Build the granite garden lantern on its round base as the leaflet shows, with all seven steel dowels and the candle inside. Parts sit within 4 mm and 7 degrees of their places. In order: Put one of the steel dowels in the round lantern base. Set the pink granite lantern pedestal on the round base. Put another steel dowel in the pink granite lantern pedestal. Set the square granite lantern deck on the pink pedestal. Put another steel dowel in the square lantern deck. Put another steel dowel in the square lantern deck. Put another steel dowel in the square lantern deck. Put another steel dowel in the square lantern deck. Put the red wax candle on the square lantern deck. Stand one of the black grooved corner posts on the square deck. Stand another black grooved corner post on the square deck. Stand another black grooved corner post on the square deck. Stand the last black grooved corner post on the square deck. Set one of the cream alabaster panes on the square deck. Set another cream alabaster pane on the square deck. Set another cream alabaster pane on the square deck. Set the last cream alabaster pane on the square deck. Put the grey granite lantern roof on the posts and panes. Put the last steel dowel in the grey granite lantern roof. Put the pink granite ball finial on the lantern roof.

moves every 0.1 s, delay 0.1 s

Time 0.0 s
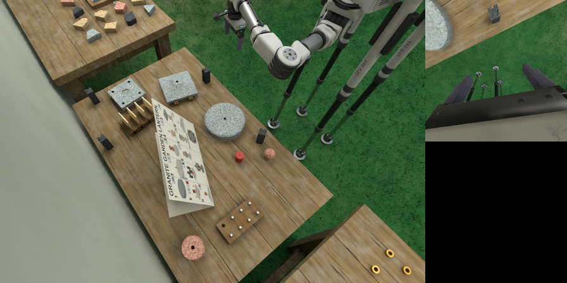C562 R524702490500600499455500590110e563657410

hold
B503501503
B512503510
B524506520
B536509531
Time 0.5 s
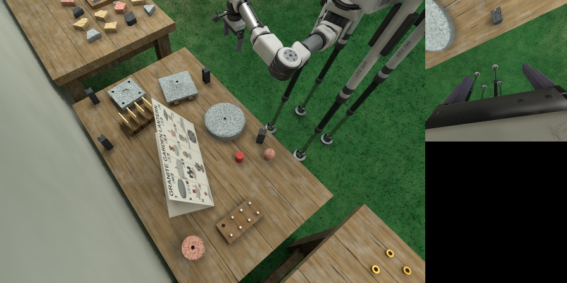C562 R521701484500600499453501588110e562657404

B547513541
B556515549
B562518554
B566519558
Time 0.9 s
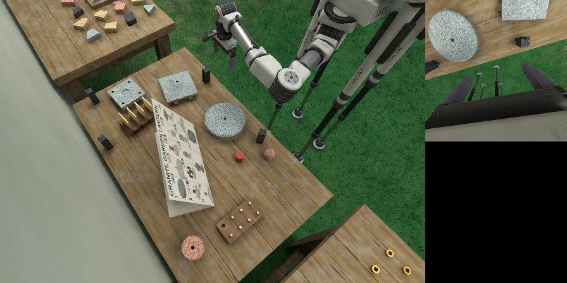C562 R509702449500600499442501582110e560657375

B568520559
B567519559
B564518556
B558517552
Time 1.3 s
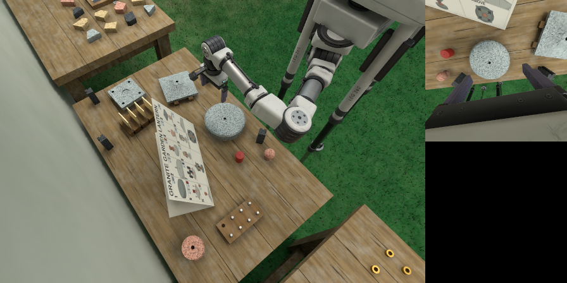C562 R499702402500600500430500571110e562657337

B551515546
B542512537
B532508527
B519505517
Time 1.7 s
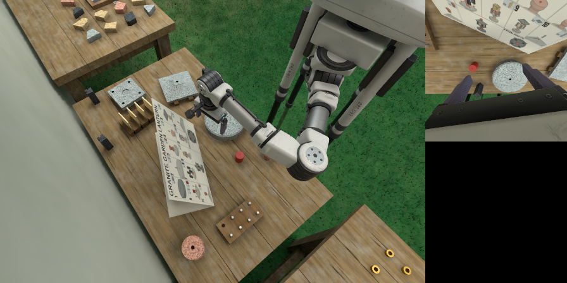C562 R498702370500600500422500563110e567657312

hold
hold
hold
hold
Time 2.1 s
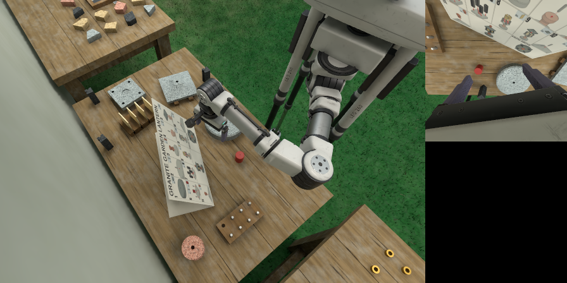C562 R498702367500600499422500562110e568657310

hold
hold
hold
hold
R500490500500500500460
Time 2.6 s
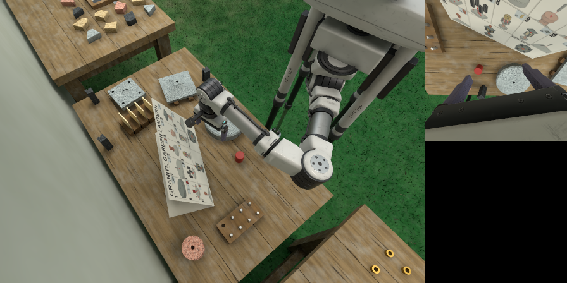C562 R498702367500600499422500562110e568657310

R502479498500500500460e504479501
R508473489500500500460e517469498
R515476478500500500460e527476495
R522494468500500500460e537497490
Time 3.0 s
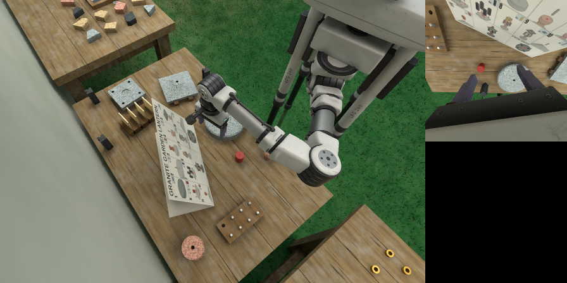C562 R501693362500600499422500562073e573648309

R526515461500500500460e543515488
R528528458500500500462e549522488
R529530458e550523491
R528530459e547520495
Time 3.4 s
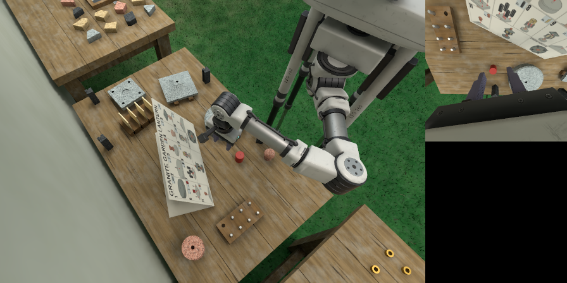C562 R512701346500600500422500562032e592655305

R528531459e546521498
R528530459e545518501
R529530459e545518503
R528530459500500500500
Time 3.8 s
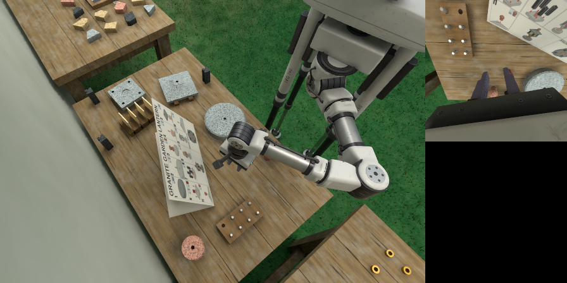C562 R523713330500600500422500562032e610663305

R528531459
R527532460e535517509
R525535463e531513509
R519540472
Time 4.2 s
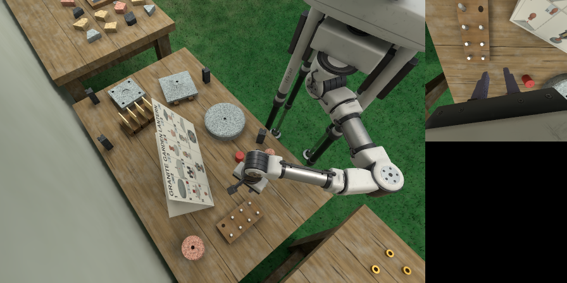C562 R534726314500600500422500562032e625670308

R513543480
R507535490e507526506
R503524495
R500513499
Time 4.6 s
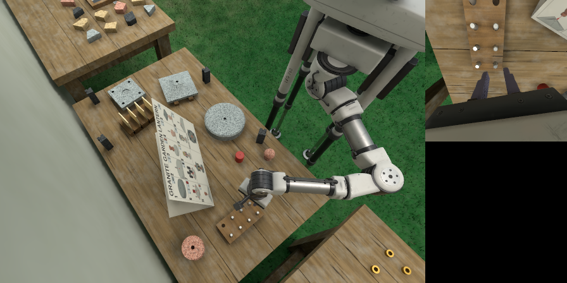C562 R538740309500600500422500562032e629679311

R500507500
hold
R500502500
hold
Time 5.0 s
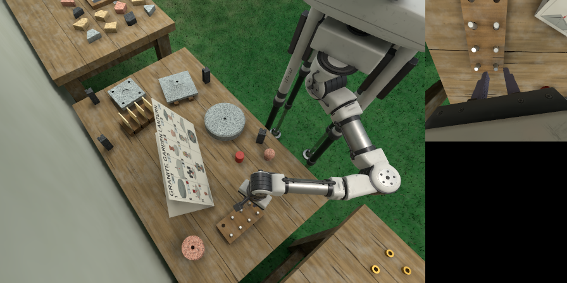C562 R538742309500600500422500562032e629680311

hold
hold
R501509501
R503519501500499500500
R502523501
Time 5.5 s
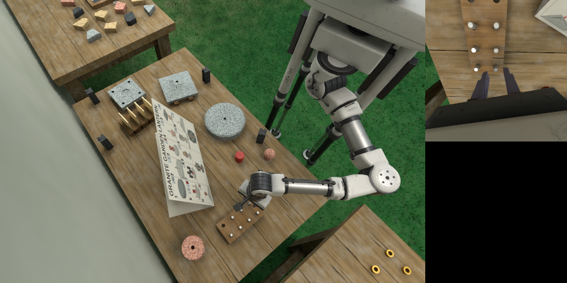C562 R538745309500600500422500562032e629682311

R501520500
R500513500
R500507500
R500503500
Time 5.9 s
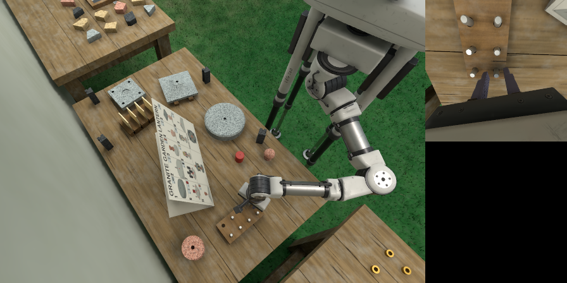C562 R538752309500600500421500562032e629685312

hold
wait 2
R500500500500500500468
hold
hold
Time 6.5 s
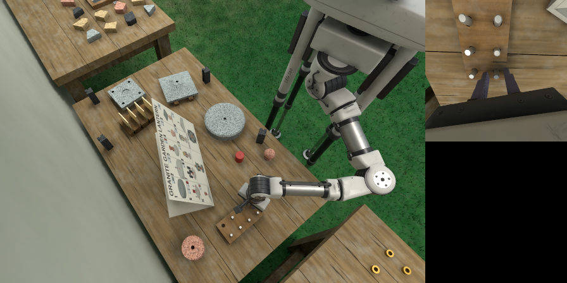C562 R538752309500600500421500562032e629685312

hold
hold
hold
hold
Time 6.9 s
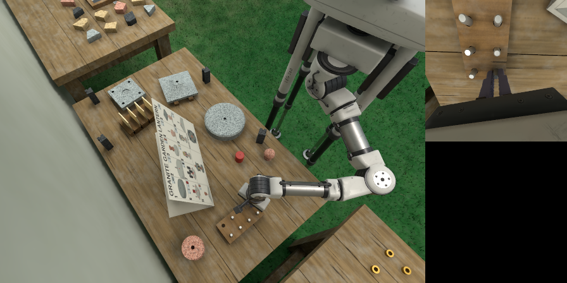C562 R538752309500600500421500562011e629685312

hold
R500495500
R500485501
R499472505e502486497
R498461513e499480495
R495462526e494481494
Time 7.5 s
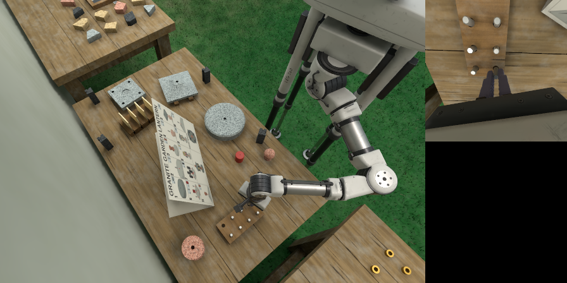C562 R538745310500600500421500562011e629680311

R491472541
R488484552
R488491556
R488494557
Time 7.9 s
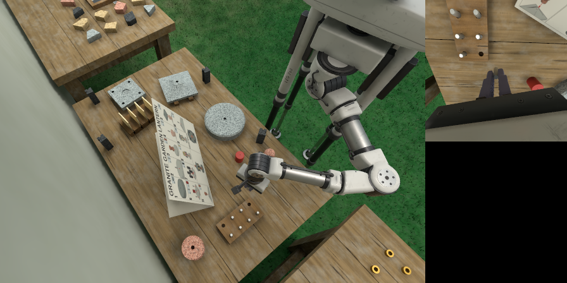C562 R535734327500600500421500562011e622678309

R488495557
R487495558e460502493
R487495557
R488495557
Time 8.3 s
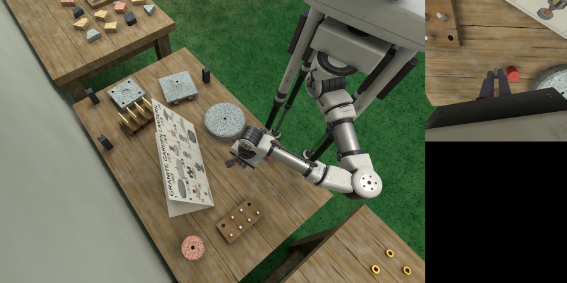C562 R530732350500600500421500562011e607680306

R488495557
R488495557
R487495557
R487495557e435501513
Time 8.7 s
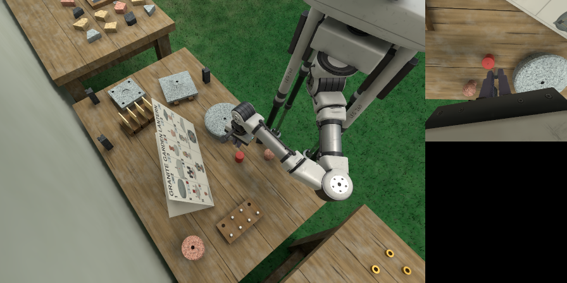C562 R525730373500600500421500562011e583682307

R487494557e433495518
R488495557e433483522
R488496558e435483526
R489506552e445494529
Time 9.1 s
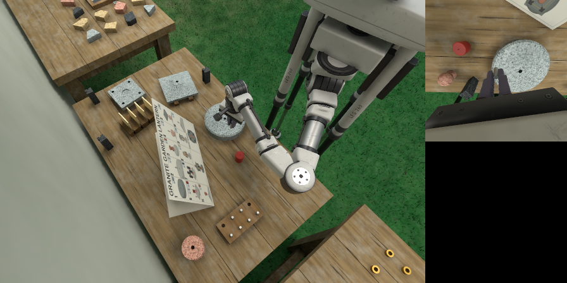C562 R520728396500600499421500562011e556677316

R490520543
R493528529501500500500
R497525515
R499517504
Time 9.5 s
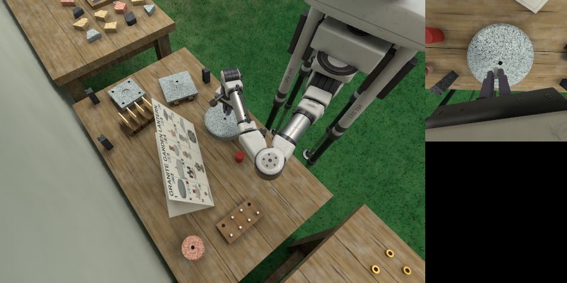C562 R516736411500600500421500562011e544682325

R500510500
R500505499
R500502500
R500501500
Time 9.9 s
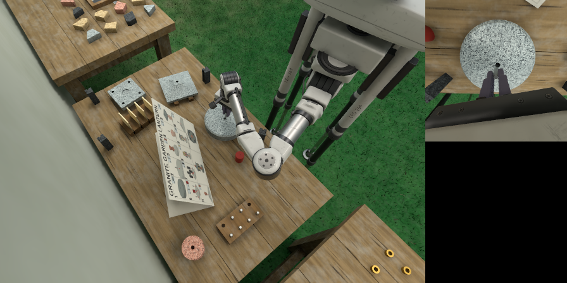C562 R516740411500600500421500562011e545683325

hold
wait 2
R499501500
R499503501
R498505501
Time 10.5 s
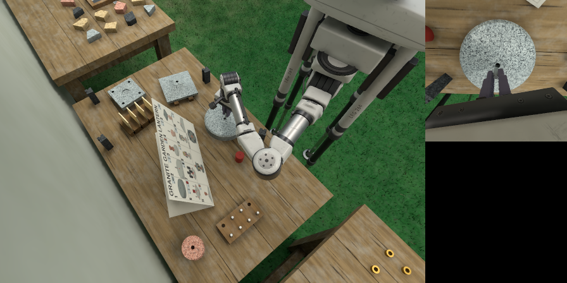C562 R516740411500600500421500562011e545684325

R498506501
R498506501
R499506501
R499506501
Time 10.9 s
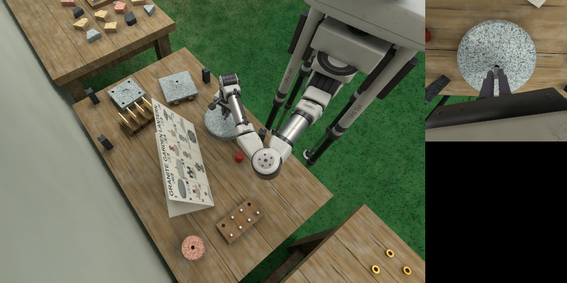C562 R516742412500600500421500562011e544685326

R499506500
R500506500500500499500
R500506500
R500506500e500499499
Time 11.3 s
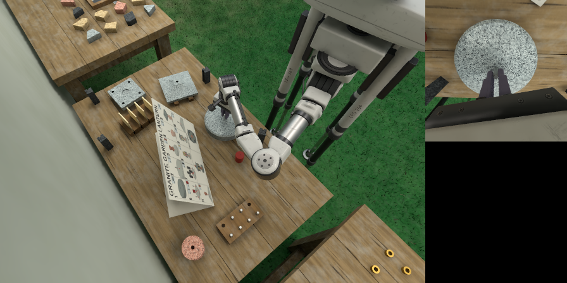C562 R515745412501600500421500562011e545686326

R500506500
R500505499
R500506500
R500506500
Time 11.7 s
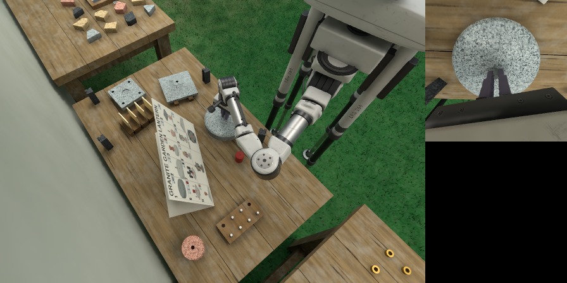C562 R515747412501600500421501562011e545687326

R500506500
R500504500
hold
R500500500
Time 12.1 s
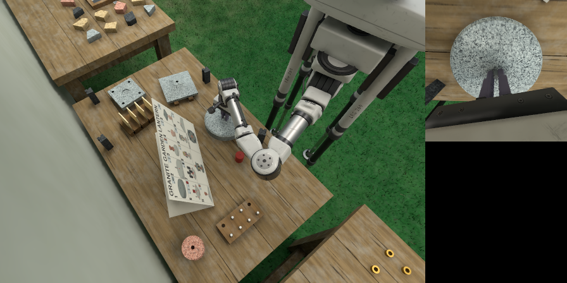C562 R515749412501600500421500562011e545687326

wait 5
R500499500500500500540
R500499500500500500540
R500499500500500500540
R500500500500500500540
R500500500500500500540
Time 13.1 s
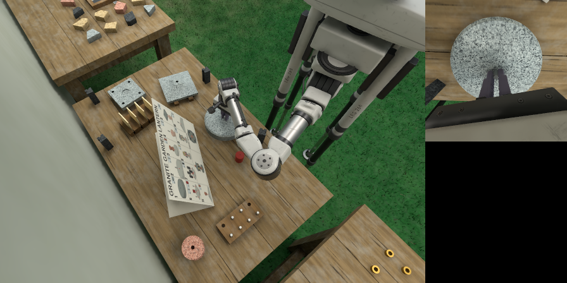C562 R515749412501600500421501562017e545687326

R500498500500500500540
R500490500500500500540
R500479499500500500540
R498466492500500500540
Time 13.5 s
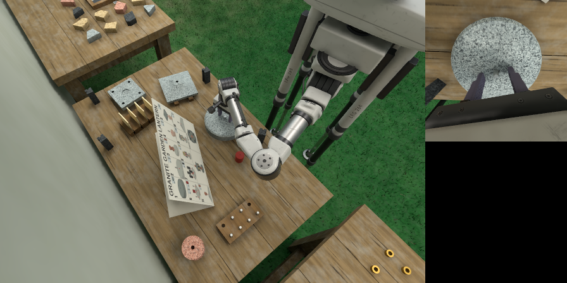C562 R515746412501600500421500562051e545686326

R496458483500500500540e508477487
R493458470500500500540
R491464458500500500529
R489470450
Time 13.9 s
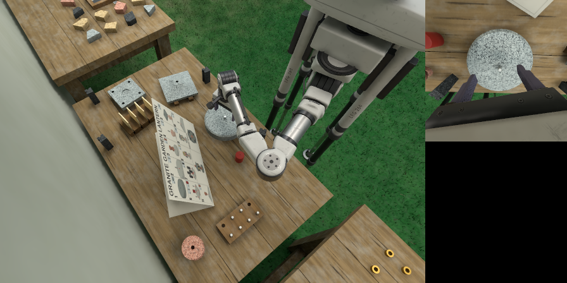C562 R513730404500600500421500562100e551677319

R489474448
R488476447e536483480
R488476447
R488475447
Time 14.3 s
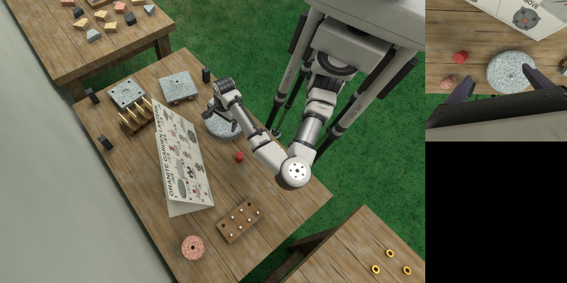C562 R509720383500600501421500562109e566671311

R488475447e530485488
R488476447
R488476447
R488476448500500501500
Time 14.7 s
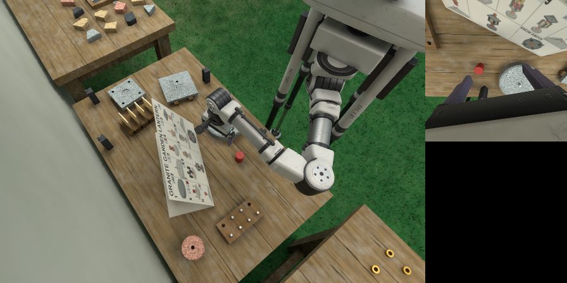C562 R504710362501600501421500562109e576666307

R488476447e520469496
R488476447
R488475447e510468500
R488476448e508474501
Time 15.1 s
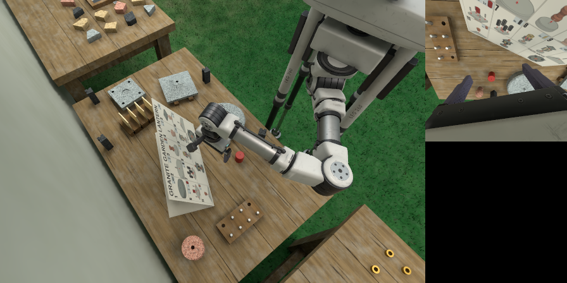C562 R499700340500600501421500562109e583656306

R487475447e504476502
R488476447e500485502
R488478446e495488503
R487485445
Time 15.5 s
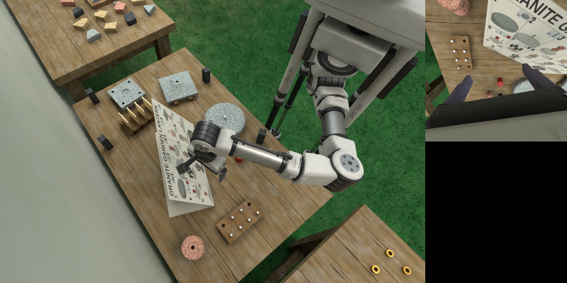C562 R494690319500600501421499562109e583648307

R487492444
R486502444499500501500
R487512444e483505503
R487524447e482508504
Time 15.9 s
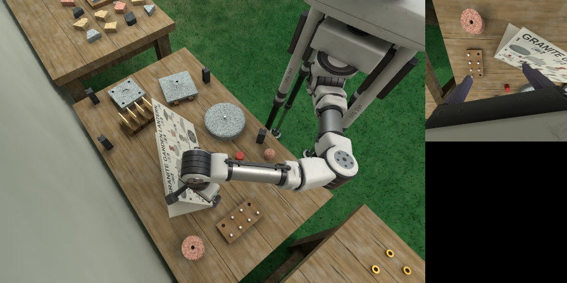C562 R489688297500600501421499562109e576649308

R488532450
R489539455
R490543459
R491549466
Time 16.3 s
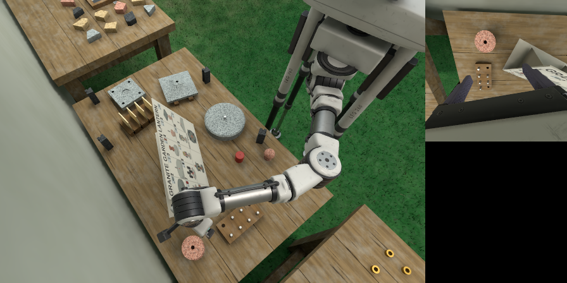C562 R485700277500600501421499562109e567655310

R492553473
R494555483
R497553492
R499542498
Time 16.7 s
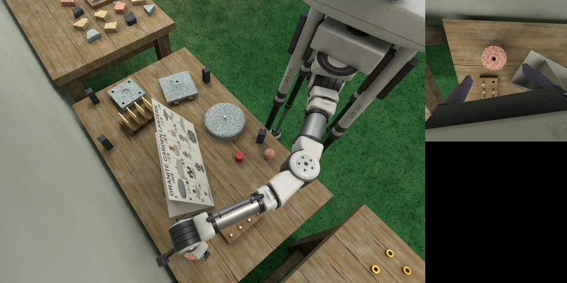C562 R483721268500600501421499562109e561666312

R499528500
R499515500
R499508501
R500504500
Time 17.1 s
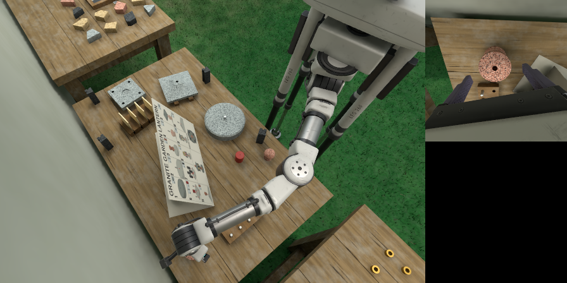C562 R482731267500600501421500562109e561670313

hold
R500501500
hold
hold
R501506499499500500500
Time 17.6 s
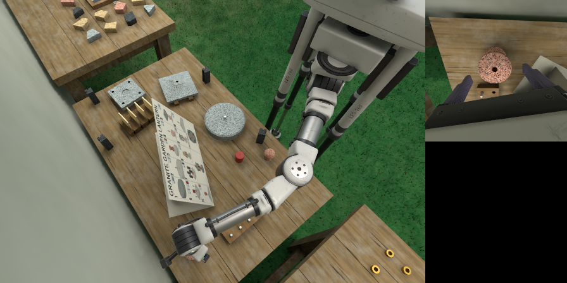C562 R482732267500600500421500562109e561670313

R502514498
R502521498499500499500
R501524499
R500520500e496505502
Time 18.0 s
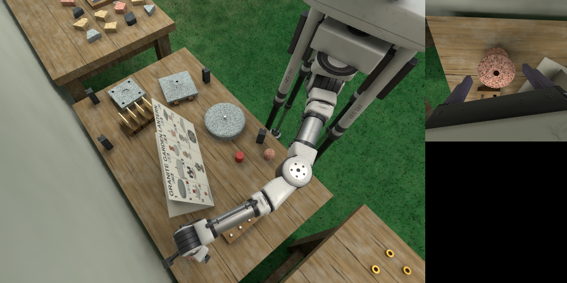C562 R483739267501600499421501562109e560674313

R500514500e497502501
R500507499e499502501
R500505500
R500503500
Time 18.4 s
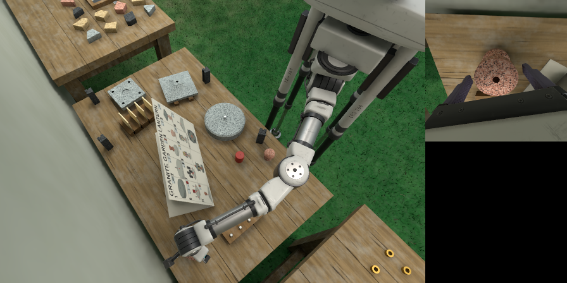C562 R483743267501600499421501562109e560675314

R500502500
R500501500
hold
hold
R500500500500500500460
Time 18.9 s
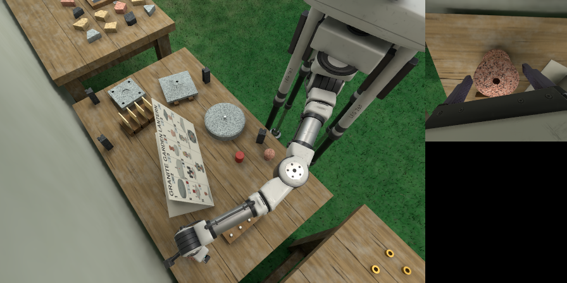C562 R483744267501600499421501562109e560675314

R500500500500500500460
R500500500500500500460
R500500500500500500460
R500500500500500500460
R500500500500500500460
